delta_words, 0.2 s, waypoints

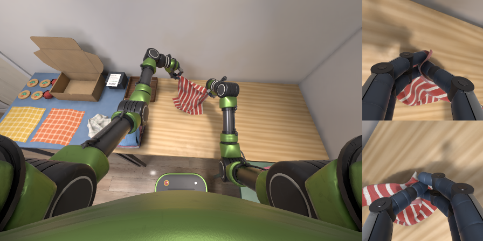R 183 675 533, 10 92 39, 68 22 -70, 0, tips 0 -1 143, 12 3 146, -12 -1 144. L -17 675 673, 33 92 22, 94 -35 6, 0, tips 0 2 145, 12 -3 146, -12 -4 147. Base. Head 0 63. Camera 829, 0 89 45, 100 0 0

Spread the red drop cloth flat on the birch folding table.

R left 5 up 10 near 5 tipaway 1 cw 1t500523485i500478487m500482489 L left 5 up 10 near 5 tipaway 0 open 1t500471481i500522487m500526485 B500500500 E502500
